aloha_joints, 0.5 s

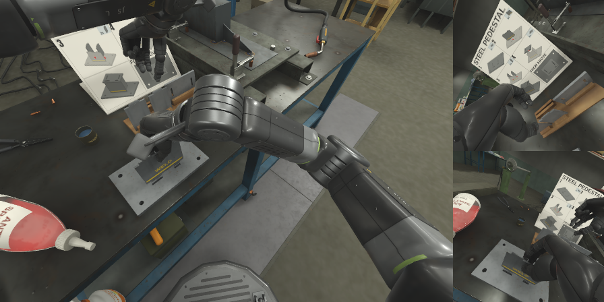R joints 74 14 -57 119 48 -86 49, 428 88 99, -7 25 -96, 77 62 11, 0, tips 15 40 125, 24 55 125, 6 54 126, -10 43 56, -22 42 51. L joints 124 7 -108 63 -102 99 -97, 641 102 166, -15 21 -97, -79 -61 -1, 36, tips 15 -21 124, 24 -72 125, 6 -73 125, -10 -40 66, -21 -39 60. Torso joints 135. Base. Head -8 42. Camera 181 -20 450, 56 -10 -82, -14 -99 3
[2.173, 0.120, -1.885, 1.094, -1.785, 1.721, -1.700, 0.38, 0.015, -0.021, 0.124, 0.024, -0.072, 0.125, 0.006, -0.073, 0.125, -0.010, -0.040, 0.066, -0.021, -0.039, 0.060, 1.297, 0.236, -0.987, 2.071, 0.846, -1.508, 0.859, 0.00, 0.015, 0.040, 0.125, 0.024, 0.055, 0.125, 0.006, 0.054, 0.126, -0.010, 0.043, 0.056, -0.022, 0.042, 0.051, 0.135, 0.000, 0.000, 0.000, -0.141, 0.735]

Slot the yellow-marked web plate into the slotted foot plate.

[2.173, 0.121, -1.885, 1.095, -1.785, 1.721, -1.699, 0.38, 0.015, -0.021, 0.124, 0.024, -0.073, 0.125, 0.006, -0.073, 0.125, -0.010, -0.040, 0.066, -0.021, -0.039, 0.060, 1.288, 0.245, -0.991, 2.082, 0.844, -1.497, 0.844, 0.00, 0.017, 0.060, 0.117, 0.022, 0.045, 0.121, 0.005, 0.043, 0.120, -0.011, 0.043, 0.056, -0.022, 0.042, 0.050, 0.135, 0.000, 0.000, 0.000, -0.141, 0.734]
